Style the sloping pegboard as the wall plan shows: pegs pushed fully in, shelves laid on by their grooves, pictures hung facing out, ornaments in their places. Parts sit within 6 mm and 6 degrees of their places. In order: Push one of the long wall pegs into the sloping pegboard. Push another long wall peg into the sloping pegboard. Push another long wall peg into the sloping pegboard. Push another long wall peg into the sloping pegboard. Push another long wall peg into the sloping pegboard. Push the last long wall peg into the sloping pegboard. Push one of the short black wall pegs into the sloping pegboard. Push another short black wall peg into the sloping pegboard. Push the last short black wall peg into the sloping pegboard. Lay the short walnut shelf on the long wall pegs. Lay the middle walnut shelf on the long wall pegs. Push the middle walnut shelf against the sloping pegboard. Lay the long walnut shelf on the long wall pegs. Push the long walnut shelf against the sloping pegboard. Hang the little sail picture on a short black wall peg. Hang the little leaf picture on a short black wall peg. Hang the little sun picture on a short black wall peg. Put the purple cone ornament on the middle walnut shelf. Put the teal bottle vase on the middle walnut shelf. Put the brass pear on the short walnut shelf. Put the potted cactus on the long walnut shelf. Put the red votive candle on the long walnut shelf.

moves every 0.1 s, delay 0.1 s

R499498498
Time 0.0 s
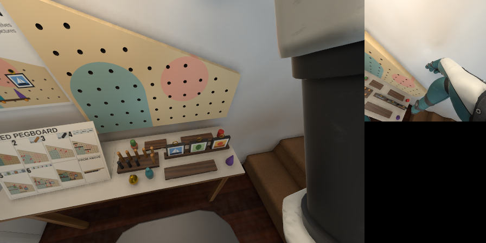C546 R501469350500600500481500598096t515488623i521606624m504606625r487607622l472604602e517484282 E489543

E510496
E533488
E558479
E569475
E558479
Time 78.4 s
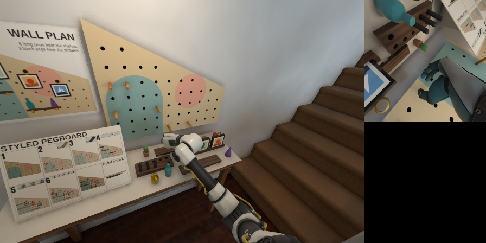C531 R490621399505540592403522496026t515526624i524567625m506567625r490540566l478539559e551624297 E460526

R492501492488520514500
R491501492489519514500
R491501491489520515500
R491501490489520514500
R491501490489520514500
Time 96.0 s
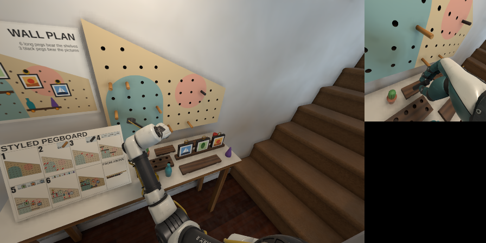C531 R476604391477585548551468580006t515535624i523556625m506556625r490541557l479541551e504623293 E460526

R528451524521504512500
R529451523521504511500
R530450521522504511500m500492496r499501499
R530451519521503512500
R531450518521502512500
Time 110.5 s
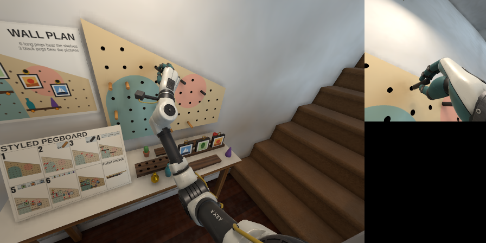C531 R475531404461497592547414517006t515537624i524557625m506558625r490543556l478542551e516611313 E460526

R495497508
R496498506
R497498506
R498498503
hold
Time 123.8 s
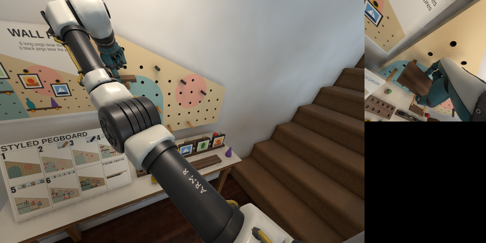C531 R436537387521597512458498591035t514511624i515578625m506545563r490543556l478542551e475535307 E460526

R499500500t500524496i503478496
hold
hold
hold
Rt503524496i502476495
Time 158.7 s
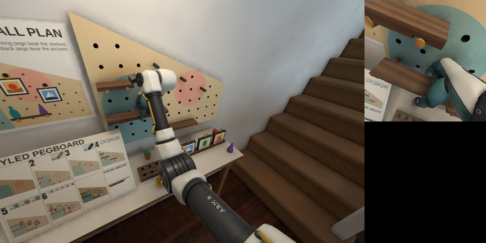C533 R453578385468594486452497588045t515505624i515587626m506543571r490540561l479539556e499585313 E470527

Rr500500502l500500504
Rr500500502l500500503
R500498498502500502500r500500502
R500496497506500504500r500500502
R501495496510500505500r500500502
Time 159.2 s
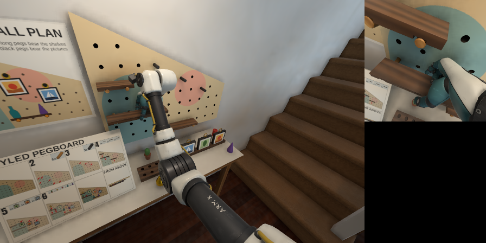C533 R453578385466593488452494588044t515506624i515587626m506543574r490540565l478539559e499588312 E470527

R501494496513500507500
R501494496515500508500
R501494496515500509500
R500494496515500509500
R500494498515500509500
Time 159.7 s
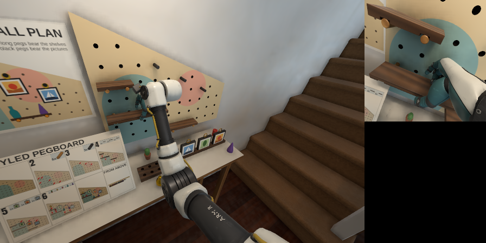C533 R453575385452587514456463582044t515506625i515587626m506543574r490540566l478539559e502600306 E470527

R499494498516500509500
R499495499516500509500
R499496499515500509500
R499496500515500508500
R499496500513500507500
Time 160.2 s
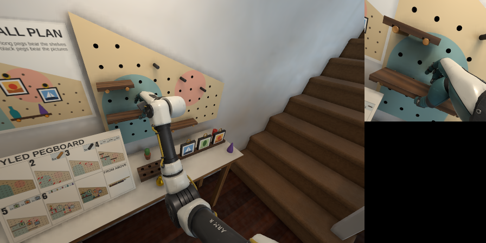C533 R452573386441573535463437569045t515506624i515587626m506543574r490540566l478539559e506611299 E470527

R499497499511500506500
R500497499507500504500t500501500
R500498499503500502500
hold
Rt499502500
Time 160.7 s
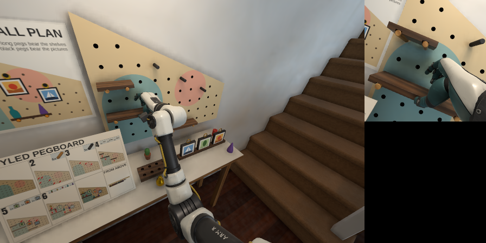C533 R452572386436562544469426559044t515506624i515587626m506543574r490540566l478539559e508615296 E470527

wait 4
R499498498
Rt500501500
R501497496
R504494491t501500499
R506492487t501499500
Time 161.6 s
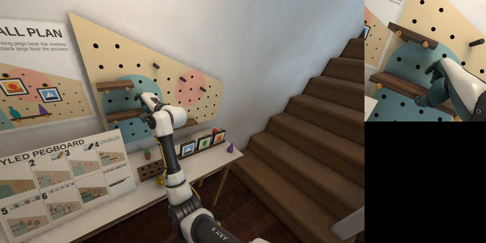C533 R453571385436562544469426559043t515507624i515587626m506543574r490540566l478539559e508615296 E470527

R506491486t500499500
R505492488
R502495493
R500498497
hold
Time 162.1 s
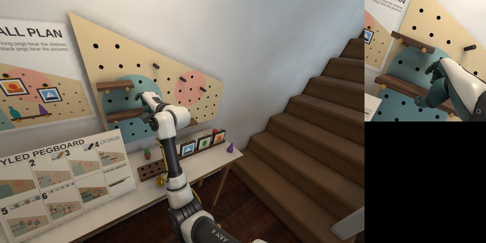C533 R455569381436562544469426559044t515506624i515587626m506543574r490540566l478539559e508616295 E470527

hold
Rt500499500i500501499
Rt500491500i501511497m500503509r500500503l501500501
Rt499477497i503526492m498520531r499505523l501499511
Rt499467489i505535486m497558540r495536546l498513536
Rt500468484i505530485m498580523r497572540l493553542
Rt500479485i503518489m500561503r496581514l490581515
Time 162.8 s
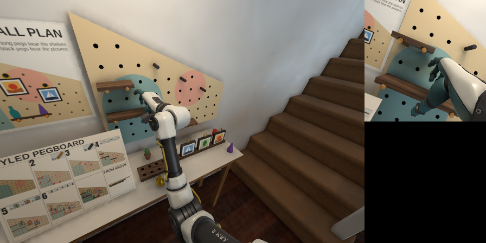C533 R455569381436562544469426559096t514473616i520622612m503597617r486574613l476554598e508616295 E470527

Rt501491491m501530493r501556492l492567491
Rt501497496m501511495r502524489l498533482
Rr502508495l501509491
R503500500499502501500t500506506i500489509m500493508r501490508l503495504
R511505503498505504500t500512509i500487510m500489509l502490509
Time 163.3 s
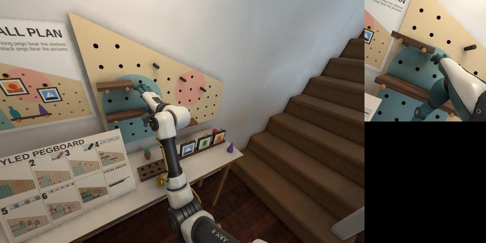C533 R456569381436562545471426561096t515467610i521624612m504625614r488624610l472616593e508616295 E470527

R522511507496509507500t500511508i500486510m500487509r500488509l501495505
R533517512493514510500t500510506i500494504m500494504r500496503l500497502
R540521514492518512500i500495503m500495503r500496503
R545524514492519513500t500504503m500497502r500497502
R546526512491519514500i500499500m500499500r500497502
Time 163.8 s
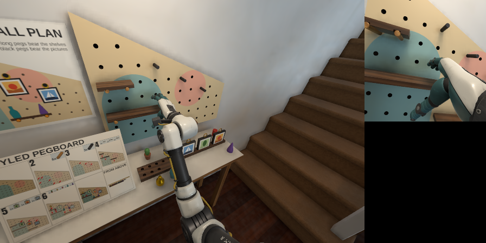C533 R476580389438556555505433574096t515480619i521613620m504614621r488615617l472610598e521625290 E470527

R543529510492519514500t500501500i500495502m500497501
R539532507492519513500t500496498i500500501m500500501
R534534503493517513500t500501500i500501500m499500500
R532536501494517513500t500514504i500496501m500497501
R530537499494516512500t500502500i500499500m500499500
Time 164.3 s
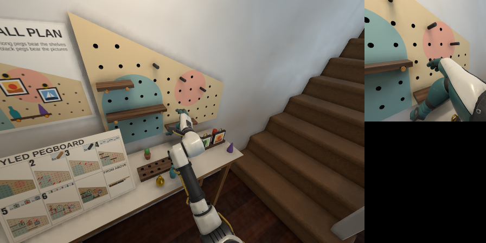C533 R496599392444549567544449574096t515486621i521610621m504612622r488614618l472611597e536631280 E470527

R528537497494514513500t500498499i500502499m500501500
R527538496495514513500
R526538496496514512500
R525537495496514513500t500499500
R524536495497514514500
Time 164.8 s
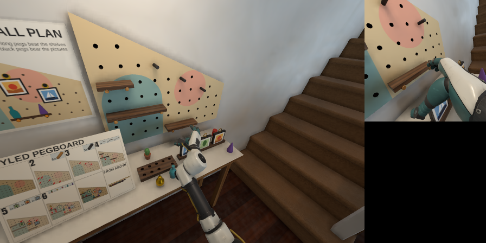C533 R510618391451544575569467564096t515481619i521613620m504613621r488614618l472611597e545635271 E470527

R521531495499513514500
R516524495500512512500
R510514497500509510500
R504506498500506507500
R501501498501503504500
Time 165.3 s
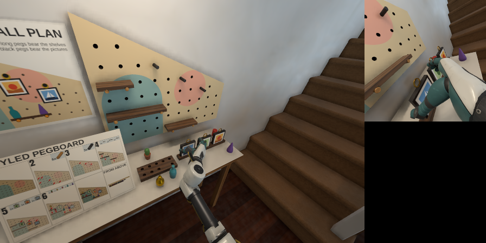C533 R517629390458535584585484550096t515481619i521613620m504614621r488614618l472611597e547636267 E470527

hold
R500499499
hold
R498499502
R495503508
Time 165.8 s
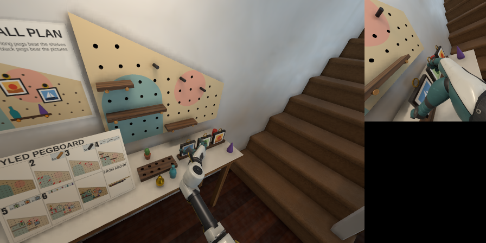C533 R517630391458534584586484549096t515481619i521613620m504614621r488614618l472611597e546636267 E470527

R492506513499499499500
R491507514
R492506512
R493505511
R494503508
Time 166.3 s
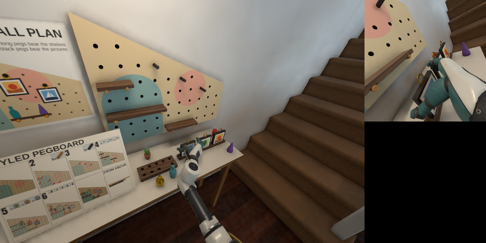C533 R513634398458535584585484550096t515481619i521613620m504614621r488614618l472611597e542634273 E470527

R497501504
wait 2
R500498498
hold
Rt500502502i500498502m500497502r500497502l500496503
Rt500511505i500490505m500488504r500488504l500490507
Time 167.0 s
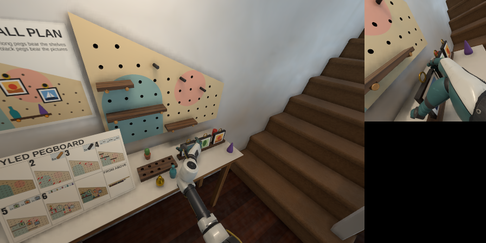C533 R513635399458535584585484550096t515481619i521613620m504613622r488613618l472610598e541634274 E470527

Ri500488505l500490507
Ri500493502m500494501r500493502l500496503
Rt500503500i501500500m500503499r500501501l500501500
Rt500514502i500495501m500499500
Rt501529502i500487503m500494501r500501500
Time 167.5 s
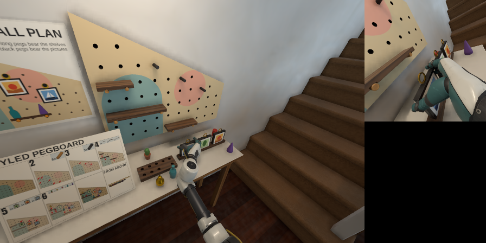C533 R513635399458535584585484550096t515494624i521603624m504607624r488605622l472603603e541634274 E470527

Rt501536502i499480505m500487503r500496500l500498501
Rt500531502i499485503m501480502r500494501l500496502
R500493499t498521502i500493500r501491502l500493504
R500487499t498523501i500498499m502476501r501489503
R500482499t499534499i500500499m502475501r502489502
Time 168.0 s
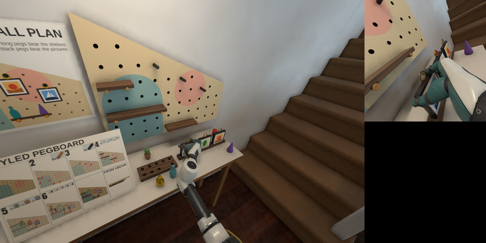C533 R513632399458535584585484550081t517499626i521582629m503608624r487606622l472596607e541634274 E470527

R500484499t498537499i499500499
R500489498t498537498i499500498
Rt497537498
hold
R499498499t496532499i499503499m503477501r502488503
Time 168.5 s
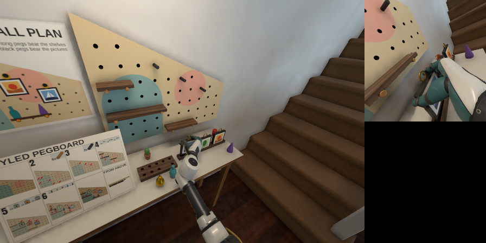C533 R513629399458535584585484550079t517501626i521582627m502609624r487607621l472595607e540634274 E470527

Rt496527500i499504500m503480502
Rt495521501i499507500m503482502r502489503
R500493499501500500500t495516501i500508500m503483502r502490502
R499483499502500500500i500505500m503479502r502491502
R498469501503500501500t497522501i500499500m502479501
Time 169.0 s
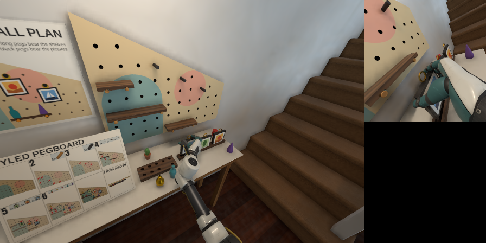C533 R512624399458534584585483549086t514498625i521590627m504608625r488606622l472595607e540634275 E470527

R497456506503499502500t498527501i499494500
R500447511503499502500t499528501r500492502
R510444517i499497500
R520447521500501500500t499526501i499500500
R527448524500502499500t499524501i500501500
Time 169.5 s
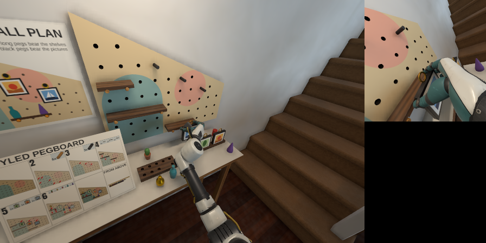C533 R516600406457530585585484549084t514498625i521586627m503608624r487606622l472595607e541628287 E470527

R530450525500502498500
R531453526499502498500t499522501i500501500m502481501
R530453527t499521501
R527456526i499502499
R521463524499500500500m502482501
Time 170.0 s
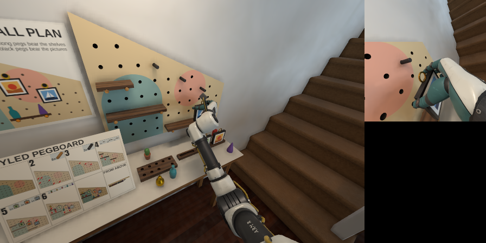C533 R532576421459532585586483548084t514498625i521587627m504607625r487605622l472595607e548612305 E470527

R512473521498500500500t499520502i499502500
R505482515498499500500t499517502i500503500m502486501r501493502
Rt499515502r501494502
R500496500t499518502i499500500m501483501
Rt499522502i499498500
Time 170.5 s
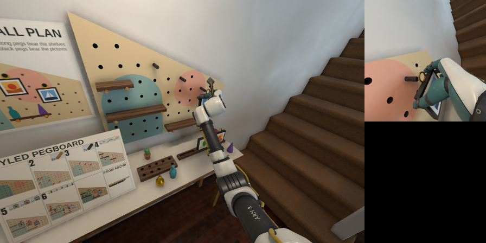C533 R536569428458534584585484549087t514497625i521590627m504607625r488605622l472595607e547605312 E470527

Rt500523501i499497500r500494501
R498498500t500524501i500497500m502482501
R496499506500498502500t499523501r500493501
R494500510500496503500t499520501i499500500m502483501
R493499511t498518502i499502500m502485501
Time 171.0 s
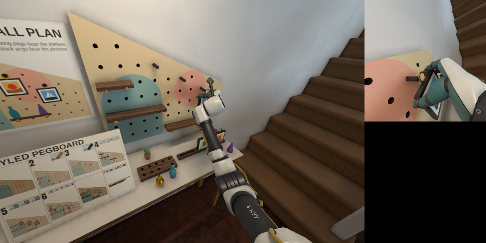C533 R534569431455533583584486552085t515498625i521588627m503607624r487605622l472595607e545603313 E470527

R493498510t498516502
R493497509t498515502i500502500m502484501
R494498508t498518502i499500500
R495500506t499523501i500498500m502483501
R496501503t499525501i500496500
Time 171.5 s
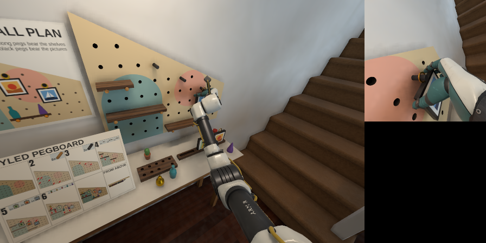C533 R531570437454533582584486552086t515497625i520590627m504607624r487605622l472595607e540600316 E470527

hold
Rt498521501i500499500r501493502
Rt498518502i500502500m502485501
Rt498516502i500503500m502486501
R500498499t499510501i500502500m501492501r500496501
Rt500502500i500499500m500499500r500499500
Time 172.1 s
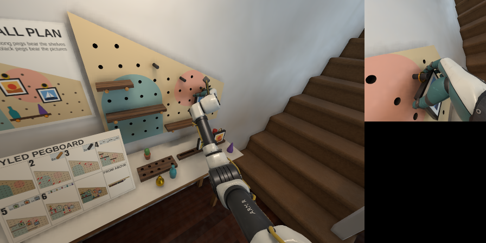C533 R531570437454533583584486552087t515497625i521590627m504607624r488605622l472595607e539600316 E470527

Rt500499500i500499500m500502499r500502499l500501499
Rt500497500i500502500m500504498r500504498l500503498
Rt500494499i500511499m500508495r500508496l500509496
Rt500483493i500524493m500512492r500512493l501512494
Rt500485493i500520493m500509494r500507496l501510494
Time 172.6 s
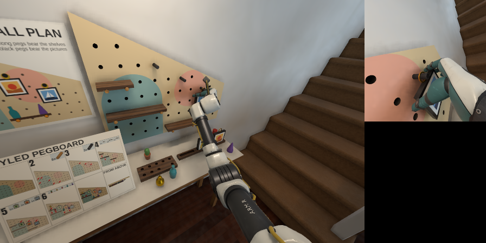C533 R531570438454533583584486552096t515487623i521601625m504616619r487613618l472604602e539600316 E470527

Rt500491495m500502499r500502499l500507495
Rm500495504l499505496
Ri500501499l499506496
Rl499504497
Rt500500499l499503497
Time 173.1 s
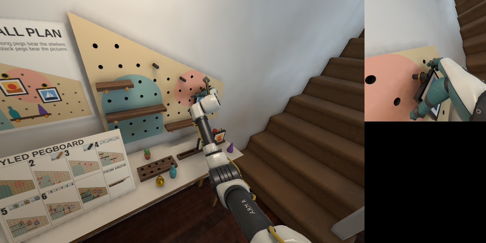C533 R531570438454533583584486552096t515479618i521613620m504615620r487615617l472611598e539600316 E470527

R501497495i500501500
R506495488
R510495481
R512499477501501499500
R511509477502502499500
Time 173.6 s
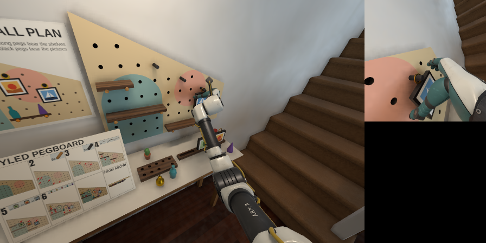C533 R535570431455533583584486552096t515479618i521614620m504615621r487615617l472610599e546604313 E470527

R509527479502502499500
R507542481501502499500
R506551482500502499500
R506552481
R506552480499501500500
